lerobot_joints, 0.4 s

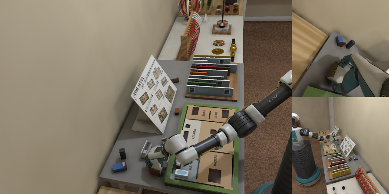R joints 46 24 44 -14 -68 59, 577 -558 26, 0 0 -100, 35 -94 0, 59, tips 15 9 124, 24 83 125, 6 83 126, -10 40 66, -21 39 60. Torso joints 331. Base. Camera 1056 41 1078, -49 -61 -62, -71 69 -12
{"j1.pos": 45.8, "j2.pos": 23.8, "j3.pos": 44.4, "j4.pos": -13.9, "j5.pos": -68.2, "j6.pos": 58.7, "grip.pos": 61, "thumb_x.pos": 14.8, "thumb_y.pos": 9.3, "thumb_z.pos": 124.4, "index_x.pos": 23.5, "index_y.pos": 83.0, "index_z.pos": 125.4, "middle_x.pos": 6.1, "middle_y.pos": 82.8, "middle_z.pos": 125.5, "ring_x.pos": -10.0, "ring_y.pos": 40.3, "ring_z.pos": 65.9, "little_x.pos": -21.5, "little_y.pos": 38.7, "little_z.pos": 59.7, "t1.pos": 330.8, "forward.pos": 0.0, "left.pos": 0.0, "turn_left.pos": 0.0}

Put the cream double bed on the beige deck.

{"j1.pos": 45.8, "j2.pos": 23.8, "j3.pos": 44.4, "j4.pos": -13.9, "j5.pos": -68.2, "j6.pos": 58.7, "grip.pos": 38, "thumb_x.pos": 14.9, "thumb_y.pos": 15.3, "thumb_z.pos": 124.4, "index_x.pos": 23.6, "index_y.pos": 77.8, "index_z.pos": 125.5, "middle_x.pos": 6.1, "middle_y.pos": 76.8, "middle_z.pos": 125.5, "ring_x.pos": -10.1, "ring_y.pos": 40.4, "ring_z.pos": 65.7, "little_x.pos": -21.2, "little_y.pos": 38.7, "little_z.pos": 59.7, "t1.pos": 330.8, "forward.pos": -0.1, "left.pos": -0.2, "turn_left.pos": 0.0}
